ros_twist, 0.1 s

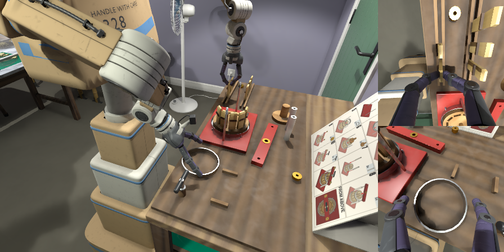R 357 -88 870, 61 20 -77, 32 -95 0, 126, tips 0 -75 146, 0 74 147. L 347 376 914, 1 0 -100, 100 -1 1, 3, tips 0 10 146, 0 -10 147. Base. Camera 516 -590 1394, -29 74 -61, 93 36 0

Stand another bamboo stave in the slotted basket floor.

right_twist: {linear: {x: 0.000, y: 0.000, z: 0.000}, angular: {x: 0.00, y: 0.00, z: 0.00}}
right_gripper: {position: 0.126}
right_thumb: {thumb_x: 0.000, thumb_y: 0.000, thumb_z: 0.000}
right_index: {index_x: 0.000, index_y: 0.000, index_z: 0.000}
left_twist: {linear: {x: -0.003, y: -0.002, z: 0.012}, angular: {x: 0.00, y: 0.00, z: 0.00}}
left_gripper: {position: 0.000}
left_thumb: {thumb_x: 0.000, thumb_y: 0.000, thumb_z: 0.000}
left_index: {index_x: 0.000, index_y: 0.000, index_z: 0.000}
cmd_vel: {linear: {x: 0.000, y: 0.000}, angular: {z: 0.00}}
